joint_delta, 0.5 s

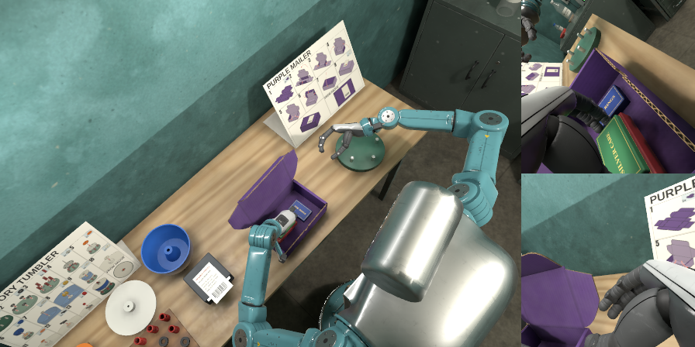R joints 52 74 -57 107 140 -27 3, 496 -219 972, -10 90 -42, 99 10 0, 31, tips 15 24 125, 21 70 125, 4 70 125. L joints 47 28 -49 109 58 -71 -33, 462 45 840, 21 -1 -98, -7 100 -2, 76, tips 15 -1 124, 21 -92 126, 4 -92 125. Torso joints 263. Base. Camera 122 293 2067, 39 -24 -89, -69 -71 -11

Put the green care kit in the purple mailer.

R500500500500500500501499t500500500i500500500m500500500 L500501500501500500500513t500508500i500492500m500492500
